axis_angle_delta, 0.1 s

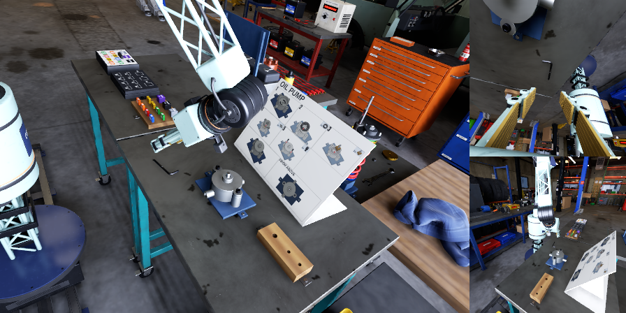R 491 -447 130, -14 69 -71, -98 -21 0, 68. Base. Camera 197 -1081 631, 53 60 -61, 81 -56 16

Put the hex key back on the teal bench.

position: 0.2 -0.7 2.3; rotation: 0.97 0.25 -0.01 1.0; gripper: 7.0
base: 0.0 0.0 0.0
